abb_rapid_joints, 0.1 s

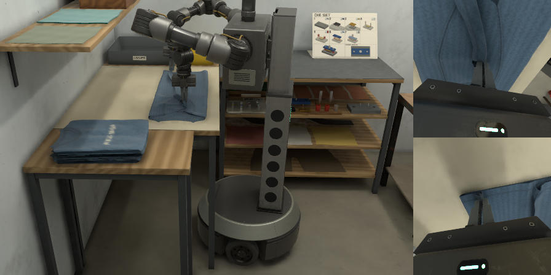R joints 107 49 -117 106 -70 2 45, 523 -365 37, 11 1 -99, -98 -18 -11, 5. L joints 109 8 -112 139 -63 -1 -42, 325 102 40, 0 0 -100, -98 -18 0, 2. Torso joints 632. Base. Camera -173 1948 803, 18 -87 -45, -98 -21 0
T_ROB_R: MoveAbsJ [106.7,49.2,-116.6,105.9,-69.6,2.0,45.0], vmax, fine, tool0;
T_ROB_R: g_MoveTo 5.4;
T_ROB_L: MoveAbsJ [109.3,7.6,-112.0,139.4,-63.2,-1.2,-41.8], vmax, fine, tool0;
T_ROB_L: g_MoveTo 2.4;
Set_torso [632.1];
Set_base [0.0,0.0,0.0];

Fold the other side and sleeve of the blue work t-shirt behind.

T_ROB_R: MoveAbsJ [106.4,46.9,-117.1,102.5,-72.0,6.1,43.8], vmax, fine, tool0;
T_ROB_R: g_MoveTo 7.1;
T_ROB_L: MoveAbsJ [108.8,8.2,-112.4,138.5,-63.3,-1.4,-43.3], vmax, fine, tool0;
T_ROB_L: g_MoveTo 0.0;
Set_base [0.2,0.0,0.0];
